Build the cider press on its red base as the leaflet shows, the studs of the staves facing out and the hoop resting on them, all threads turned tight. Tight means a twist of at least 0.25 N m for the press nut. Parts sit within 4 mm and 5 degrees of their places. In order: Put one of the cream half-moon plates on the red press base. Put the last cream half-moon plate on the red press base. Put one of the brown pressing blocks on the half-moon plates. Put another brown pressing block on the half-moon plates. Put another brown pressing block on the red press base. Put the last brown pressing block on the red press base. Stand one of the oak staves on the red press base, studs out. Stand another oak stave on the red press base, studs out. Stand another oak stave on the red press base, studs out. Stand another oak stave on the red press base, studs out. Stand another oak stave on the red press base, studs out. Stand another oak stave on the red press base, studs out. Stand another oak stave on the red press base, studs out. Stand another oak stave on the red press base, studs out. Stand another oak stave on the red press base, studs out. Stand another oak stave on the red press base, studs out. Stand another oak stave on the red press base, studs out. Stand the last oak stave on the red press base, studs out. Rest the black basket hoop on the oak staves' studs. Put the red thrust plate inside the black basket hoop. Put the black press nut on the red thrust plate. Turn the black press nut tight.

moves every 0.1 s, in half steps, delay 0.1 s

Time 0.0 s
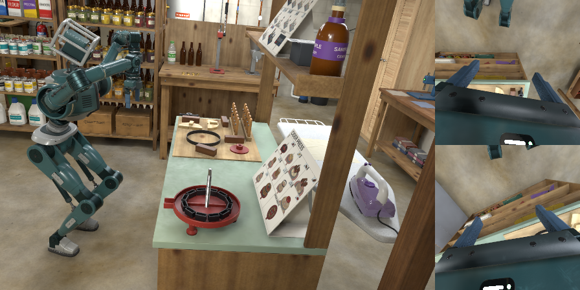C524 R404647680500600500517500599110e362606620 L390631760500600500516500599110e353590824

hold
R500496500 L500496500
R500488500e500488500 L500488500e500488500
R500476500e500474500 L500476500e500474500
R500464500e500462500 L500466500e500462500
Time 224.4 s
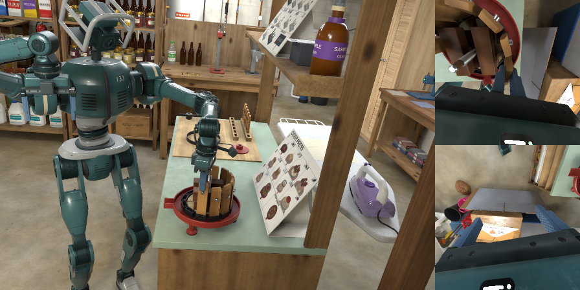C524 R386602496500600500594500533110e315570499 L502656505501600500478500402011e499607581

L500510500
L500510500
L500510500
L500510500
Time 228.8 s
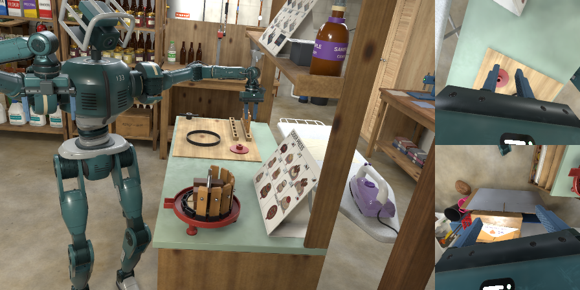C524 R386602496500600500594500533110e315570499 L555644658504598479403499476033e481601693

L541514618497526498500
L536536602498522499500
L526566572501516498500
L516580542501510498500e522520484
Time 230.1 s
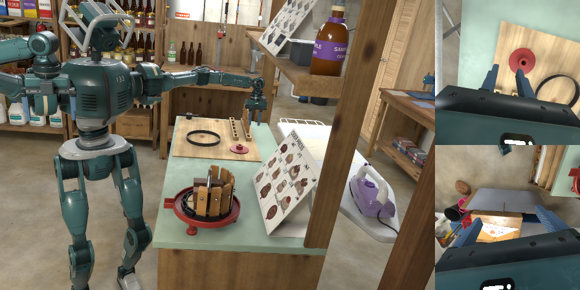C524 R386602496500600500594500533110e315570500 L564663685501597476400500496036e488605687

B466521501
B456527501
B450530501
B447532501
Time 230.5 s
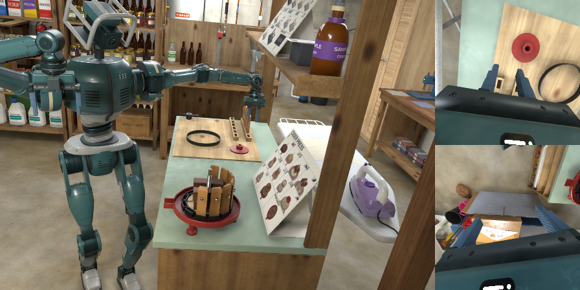C524 R386602511500600500594500534110e315570515 L563663701501597476400500495036e487605703

B449531501
B453528501
B461523501
B472517500
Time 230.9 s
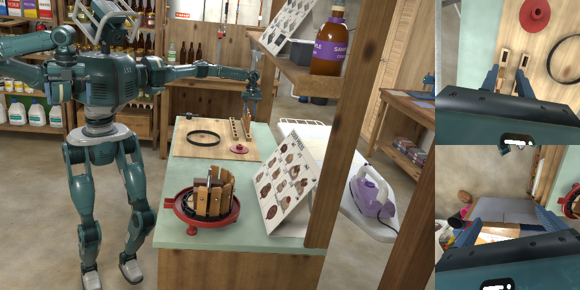C524 R384601537500600500594500534110e314570540 L561663727501597475400500495036e486605728

B485509500
hold
hold
hold
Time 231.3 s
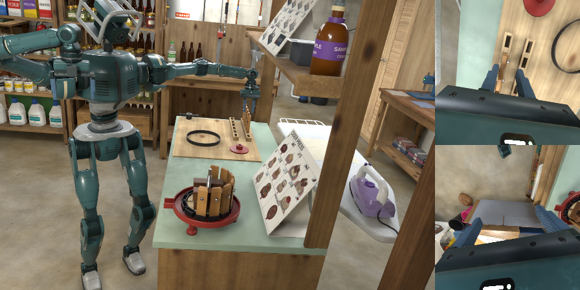C524 R384601547500600499594501534110e313570549 L560663737501597475400500495036e485605738

hold
hold
hold
hold
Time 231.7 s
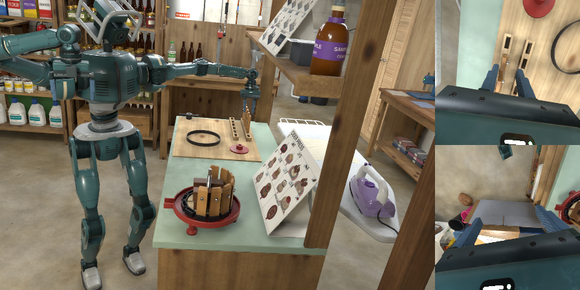C524 R384602546500600500594500534110e313570549 L560663736501597476400500495036e485605738

L508508493
L517518488
L514530488
L505538496
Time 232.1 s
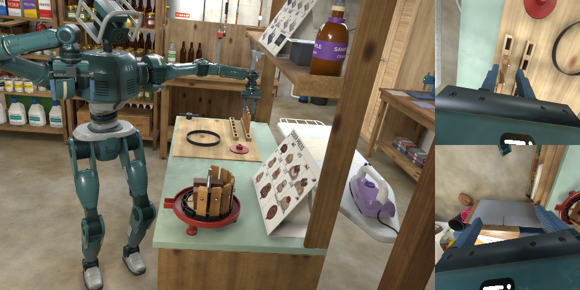C524 R384602546500600500594500534110e313570549 L562665735501597476400500495036e487605736

L500540500
L500534500500500500464
L500520500
hold
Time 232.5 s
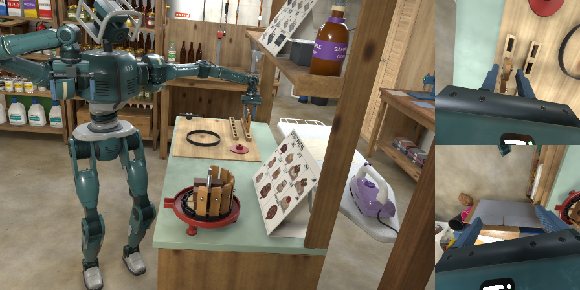C524 R384602546500600500594500534110e313570549 L562673734501597476400500495034e489606734

hold
hold
hold
L500496500
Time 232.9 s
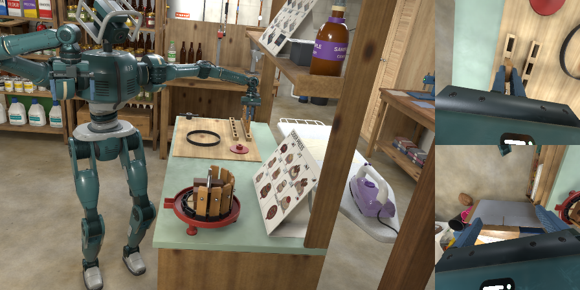C524 R384602546500600500594500534110e313570549 L562674734501597476400500495011e489606734

L500472500
L500440497
L496410489
L489396474500498500500e478482519
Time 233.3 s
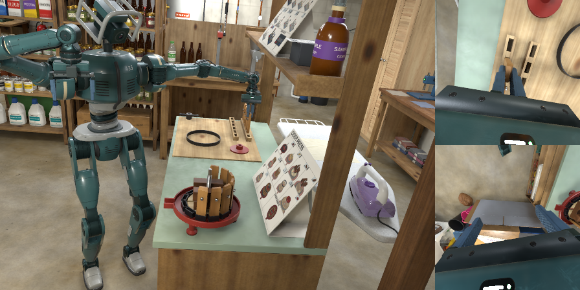C524 R384602546500600500594500534110e313570549 L562668734501597476400500495011e488605735

L477410448500494500500e467490528
L466436419500492500500e463494530
L457468395499490502500e465496526
L449490382499488502500e472498521
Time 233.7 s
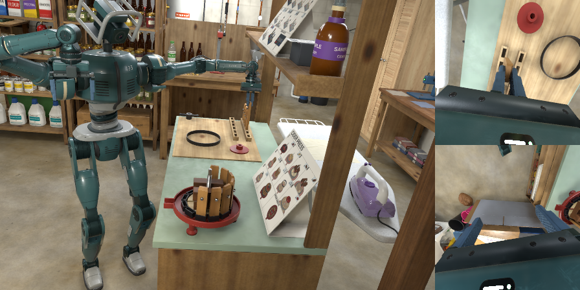C524 R384602546500600500594501534110e313570549 L558649724503597477400501491011e481602741

L447500375499486502500e479500514
L445502374497486500500e490500507
L445502374496486502500e504502498
L445500376498486503500e516500489
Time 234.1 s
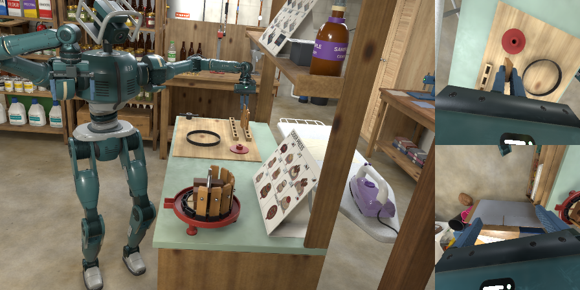C524 R384602546500600500594500534110e313570549 L548648699505597477402501482011e477602744

L447502375499486502500e526502482
L447502378499486502500
L447500378499486502500
L447502378499488502500
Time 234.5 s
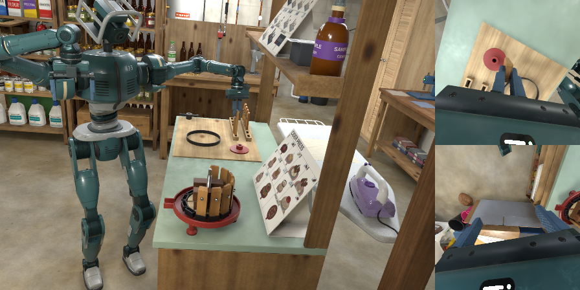C524 R384602546500600500594500534110e313570549 L537648673507597477404500471011e481602741

L447502378499488502500
L446500379499486502500
L447500380500486500500
L447500380500486500500
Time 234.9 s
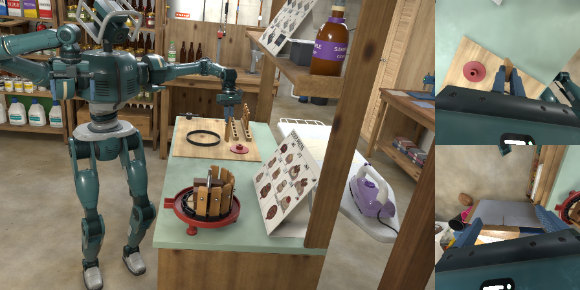C524 R384602546500600500594500534110e313570549 L526648647509597478407500462011e494602729

L449500379499486502500
L450502380499486502500
Re500500500 L450500380500486500500e546504379
L447500380500486500500
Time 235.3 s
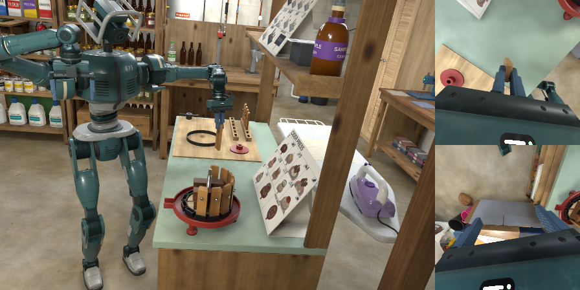C524 R384602546500600500594500534110e313570549 L515648621511597479412500453011e507605707

L449498379500486500500
L447502380500486500500
L449502382498486499500
L449500382497486500500
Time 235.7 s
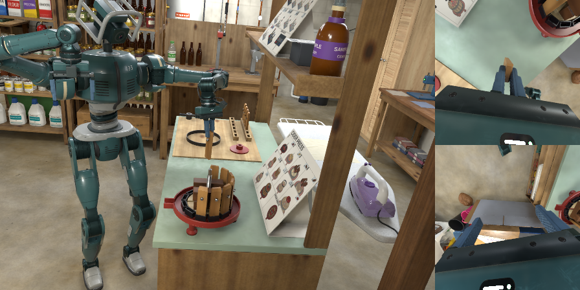C524 R384602546500600500594501534110e313570549 L504648595513597481417500444011e512605679

L449500379499488502500
L449500379500488500500e462492374
L449500379498486499500e451486378
L449498379498486499500e439490381
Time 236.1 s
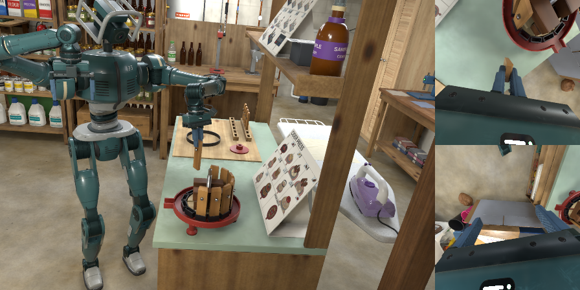C524 R384602546500600500594501534110e313570549 L493648569515597483423500436011e507605651

L450498380498486499500
L455498386498488499500
L463500410497490500500
L474500438497494500500
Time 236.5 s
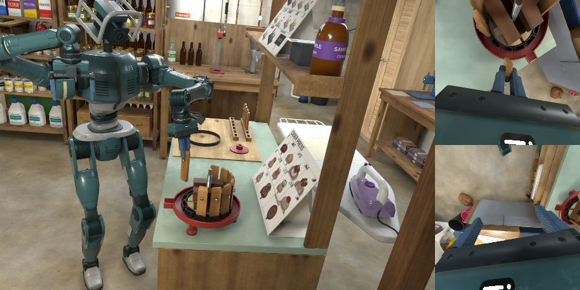C524 R384602546500600500594501534110e313570549 L482648544517597484430501428011e492603626

L491500468
L500500490
hold
hold
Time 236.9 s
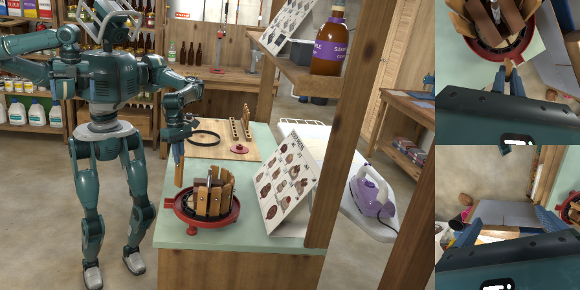C524 R384602546500600500594500534110e313570549 L479648536518597484432500427011e484603619

hold
hold
L501500498
L501500496
hold
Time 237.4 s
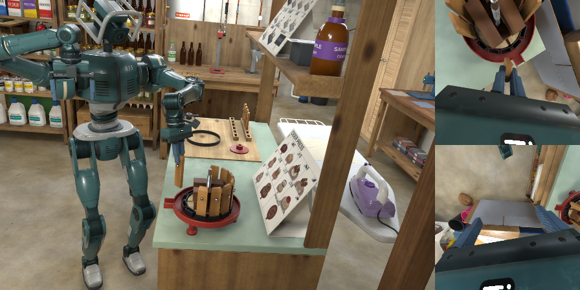C524 R384602546500600500594500534110e313570549 L479648535518597483432500427011e484603619

hold
hold
B504498500
B515492500
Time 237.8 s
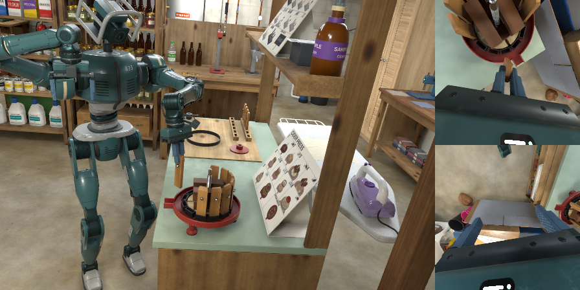C524 R384602546500600500594500534110e313570549 L479648535518597483432500427011e484603618

B528484500
B537479500
B536480500
B526486500
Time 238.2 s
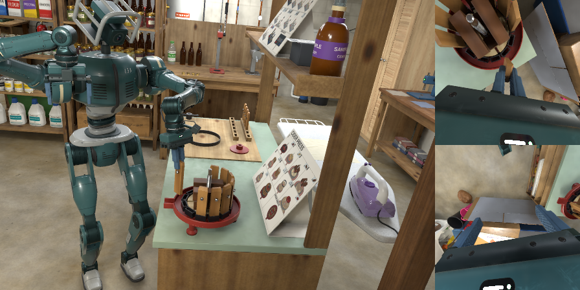C524 R385602532500600500594500534110e314570538 L480649521518597484432500427011e485603607

L501496506
hold
hold
hold
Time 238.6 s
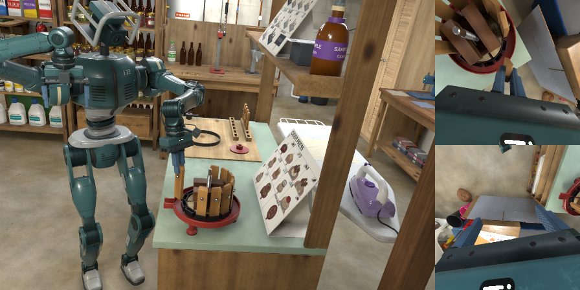C524 R386601527500600500594500534110e315570530 L481648517518597483432500427011e486603599

hold
hold
hold
L520500487
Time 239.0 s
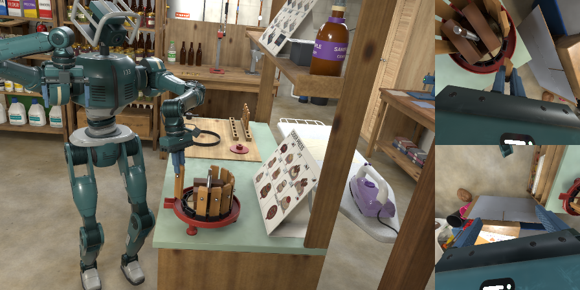C524 R386602527500600500594500534110e315570530 L481648517518597483432500427011e486603600

L539502474
L550506467
L547514468498500499500
L532526477
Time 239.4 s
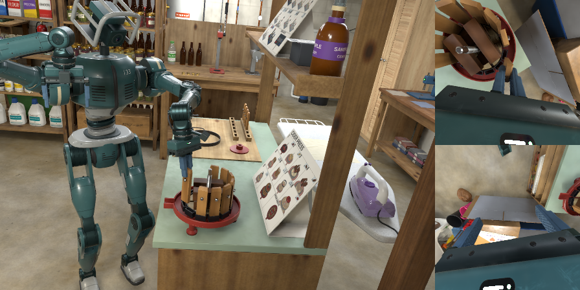C524 R386602527500600500594500534110e315570530 L489649511517597484432500427011e482602596

L516532489
L505522496
hold
hold
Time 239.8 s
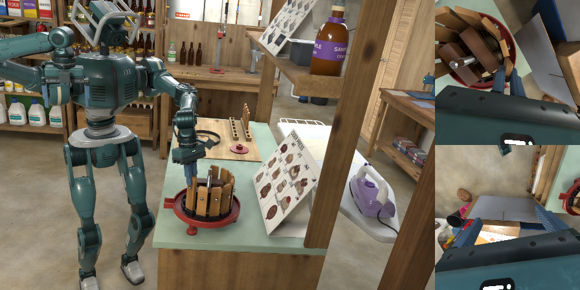C524 R386602527500600500594500534110e315570530 L492654509518597483432500427011e477605594

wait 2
L499500502
hold
L500500503
hold
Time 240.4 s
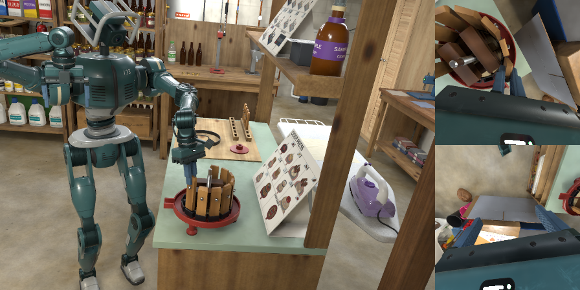C524 R386602527500600500594500534110e315570530 L492654509518597483432500427011e478605594

hold
hold
L500502500
L500506503500500497500
L502510504
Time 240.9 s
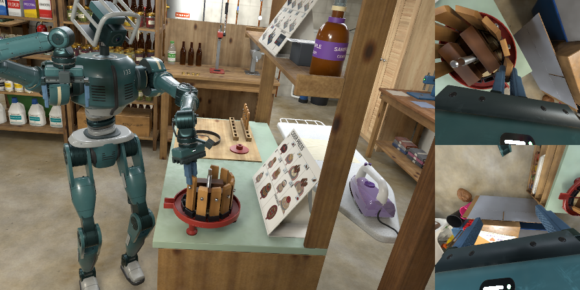C524 R386602527500600500594500534110e315570530 L492654510518597483432500427011e478605594

L502510504
L500510503
L500510500
L500510500
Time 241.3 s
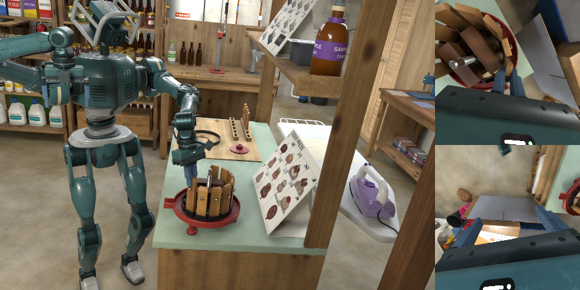C524 R386602527500600500594500534110e315570530 L492656510519597483432500427011e480606595

L500510500
L500510500
L500510500
L500510500
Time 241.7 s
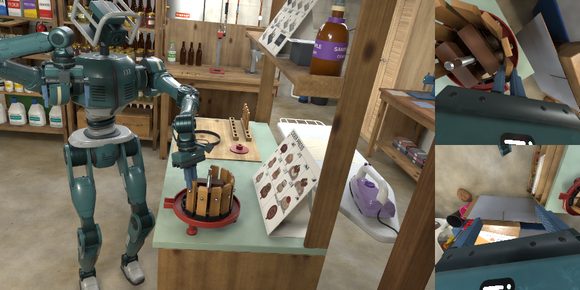C524 R386602527500600500594500534110e315570530 L493659510519597483432500427011e480607595

L500510500
L500510500
L500510500
L500508500
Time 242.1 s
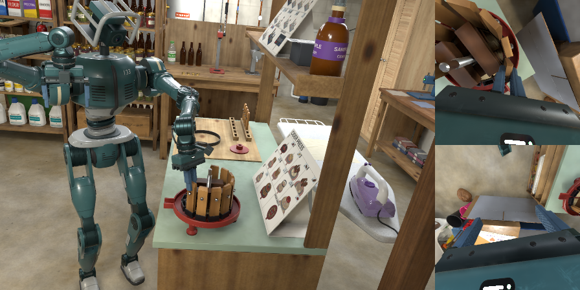C524 R386602527500600500594500534110e315570530 L493661510519597483432500427011e479608595

hold
hold
L500500500
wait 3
L500500500500500500513
hold
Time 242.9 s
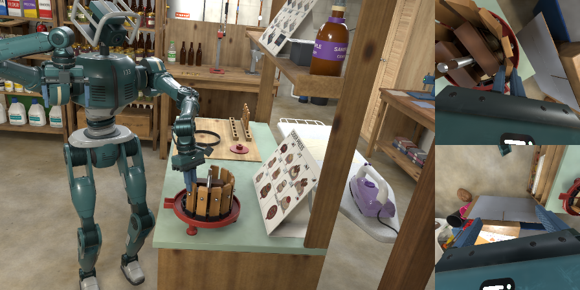C524 R386602527500600500594500534110e315570530 L492661510519597483432500427011e479608595

hold
hold
hold
L500480500
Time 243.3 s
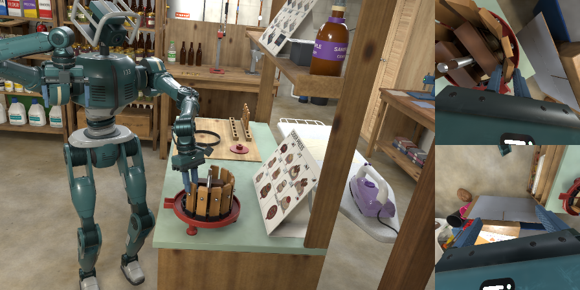C524 R386602527500600500594500534110e315570530 L493661510519597483432500427024e479608595

L499452502
L503428512
L510420527500502500500
L524436558500506500500
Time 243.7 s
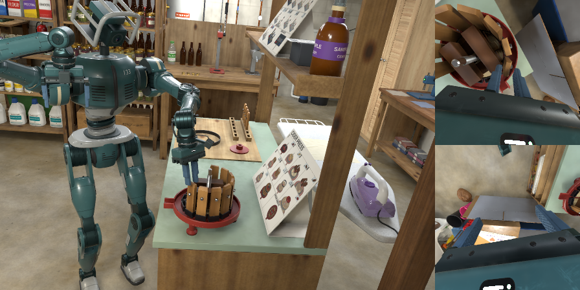C524 R386602527500600500594500534110e315570530 L492653511519597483432500427024e481604596

L534464588502510501500
L543486610502514501500
L545498619502514501503
L546502625502514501500
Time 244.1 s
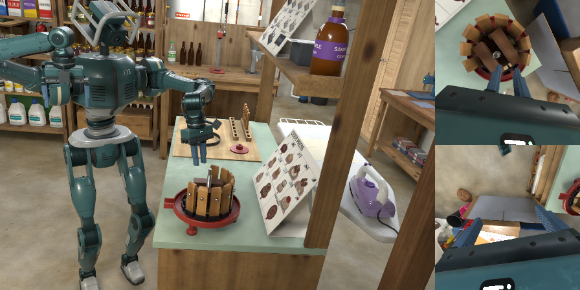C524 R386602527500600500594500534110e315570530 L499643528518597482427501431024e498601612

L546502625502516501500
L546502625502516501500
L546502625502516501500
L546502625502514501500
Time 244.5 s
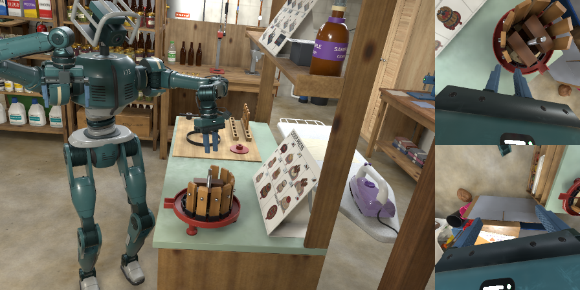C524 R386602527500600500594500534110e315570530 L509643554516597480420501440027e512603639

L547500623502514501500
L547500623502516501503
L546502622500516500500
L546502622500514500500
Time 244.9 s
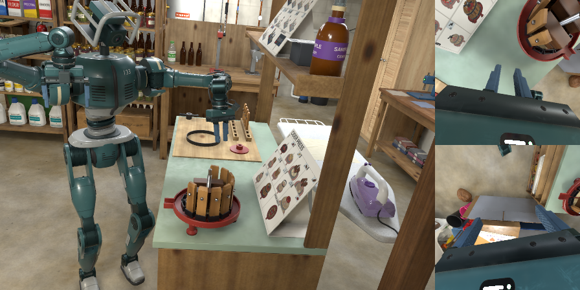C524 R386602527500600500594500534110e315570530 L519643580513597478414500449028e514604667

L546500622502514501500
L546500622503514500500
L547500623503514500500
L549498622500514500500
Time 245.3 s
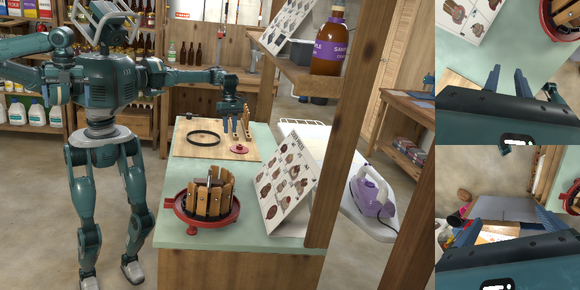C524 R386602527500600500594500534110e315570530 L528643606511597478409500459030e507604692

L547498620500514500503
L546500622500516500500e449496572
L546500622501516498500e450500560
L547500623501514498500e454504551
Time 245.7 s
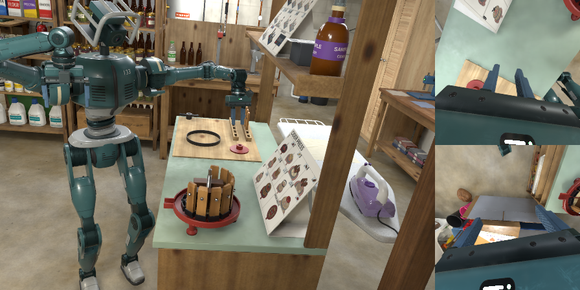C524 R386602527500600500594500534110e315570530 L538643633508597476405500469033e496602710

L547500623503514500500
L547500620500514500500
L547500623500514500500
L547500623501516498503
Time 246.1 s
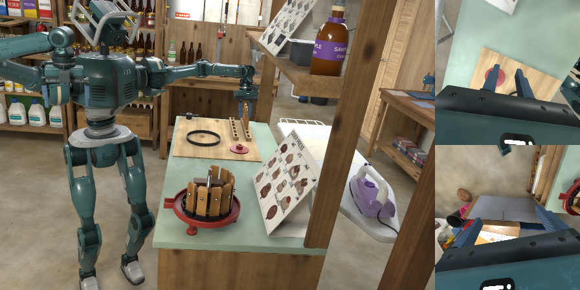C524 R386602527500600500594500534110e315570530 L548643659505597476402500479033e487602719

L546500622503516500500
L547508618503514500500e501506498
L544520611501514498500
L535548586501510498500
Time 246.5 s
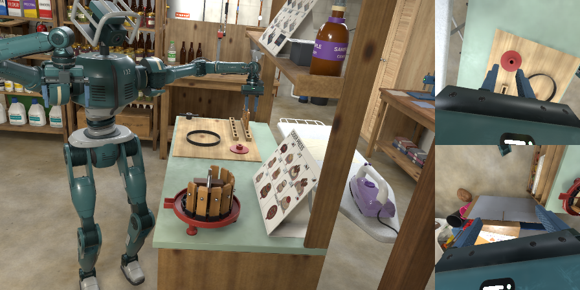C524 R386602527500600500594500534110e315570530 L557644685502597475401500490036e485602721

L523576560503506500500
L513580530503504500500
L506566512
L502540501
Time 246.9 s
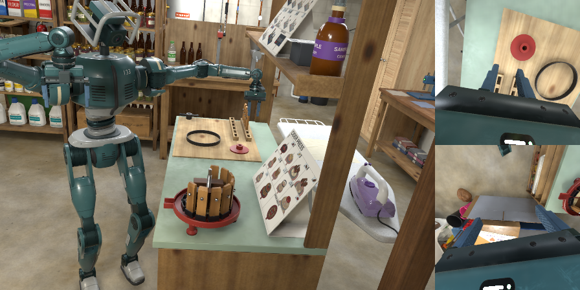C524 R386602527500600500594500534110e315570530 L562657699501597476400499496036e487603719

L500516500501500498500
hold
hold
hold
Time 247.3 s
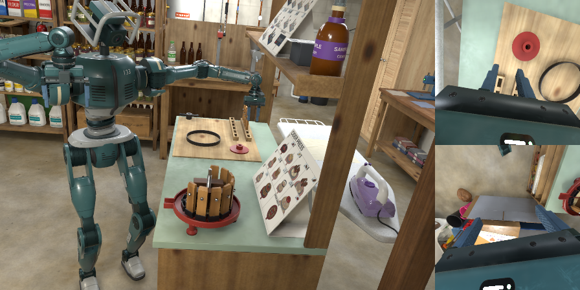C524 R386602527500600500594500534110e315570530 L563662699501597476400500496036e487603719

B495503500
B485509500
B472517500
B461524500
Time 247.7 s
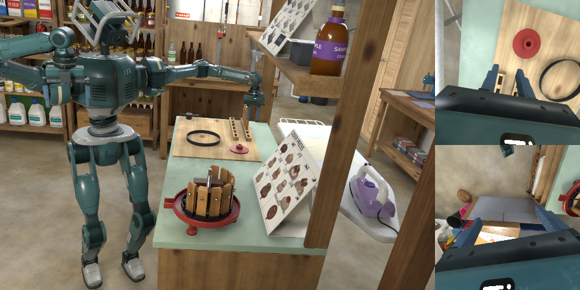C524 R385602531500600500594500534110e315570533 L562662703501597477400500496036e486603722

B453529500
B449532500
B448532500
B451531500
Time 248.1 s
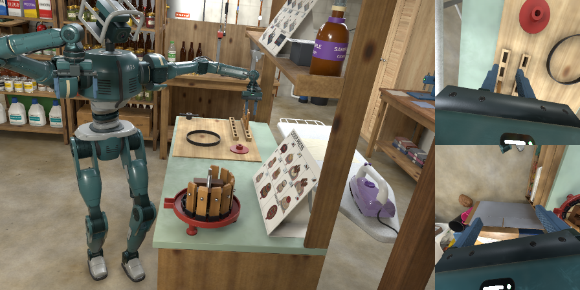C524 R384602556500600500594500534110e314570555 L561662727501597476400500496036e485603744

B457527500
B465521500
B476514500
B489507500
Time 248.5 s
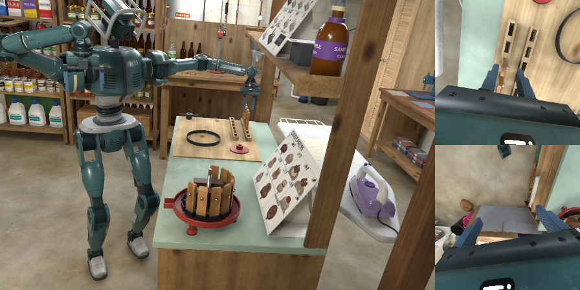C524 R383601577500600499594501534110e313570577 L560662748501597476400500496036e484603766

hold
hold
hold
hold
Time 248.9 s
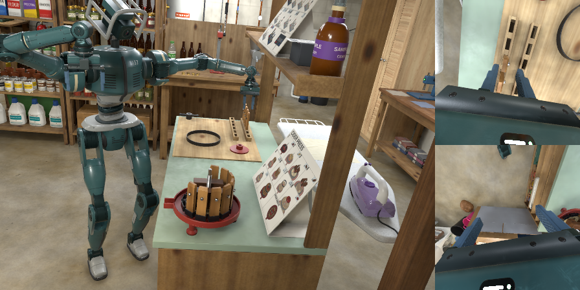C524 R383602577500600500594500534110e312570581 L560662749501597476400500496036e484603769

hold
hold
hold
hold
L505524496
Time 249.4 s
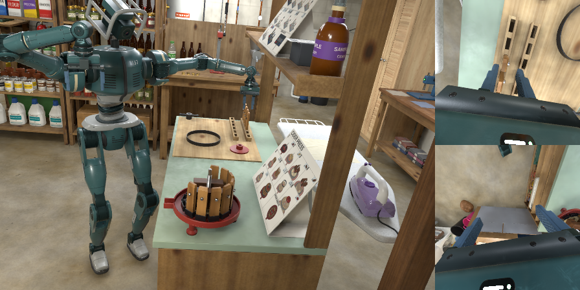C524 R383602578500600500594500534110e312570581 L560662749501597476400500496036e484603769

L510548493
L509556494500502500500
L504548498500500500464
L500528500500500500500
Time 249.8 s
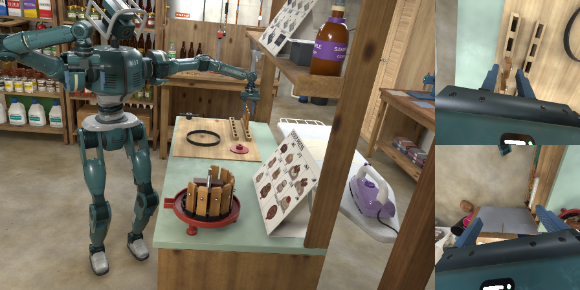C524 R383602578500600500594500534110e312570581 L562671748501597476400500497035e487604767

hold
hold
L500500500
hold
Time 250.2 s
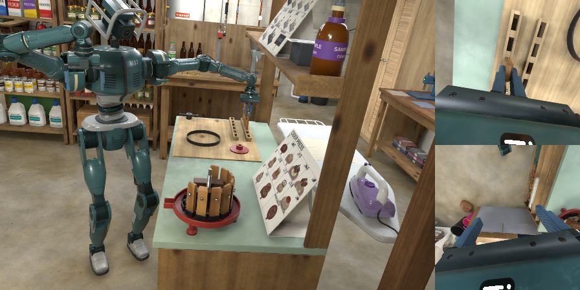C524 R383602578500600500594500534110e312570581 L562674748501597476400500497011e487605767

L500496500
L500472500
L500444497
L496414489
L490398477e486496512
